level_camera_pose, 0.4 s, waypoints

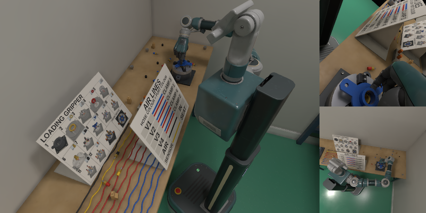R 141 758 1098, 1 100 1, -34 2 -94, 19, tips 15 23 124, 15 68 125, 6 45 63, -11 42 56, -22 42 51. Base. Camera 884, 0 73 68, 100 0 0
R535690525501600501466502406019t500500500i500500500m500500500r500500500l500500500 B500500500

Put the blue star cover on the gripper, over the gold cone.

R535692525501600501466502406004t501515497i502486496r501499500
